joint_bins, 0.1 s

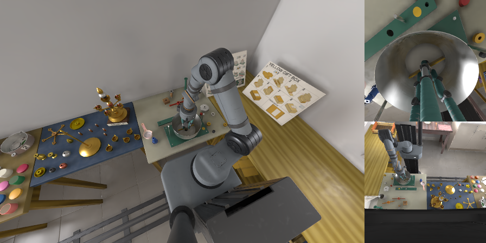R joints 75 -93 38 125 4 18 -6, 394 -45 73, 1 4 -100, 19 -98 -4, 28. Torso joints 800. Base. Head -22 58. Camera 4 143 820, 49 -20 -85, -37 -93 0

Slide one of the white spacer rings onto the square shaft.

128 128 128 128 128 128 128 82 128 128 128 128 128 128
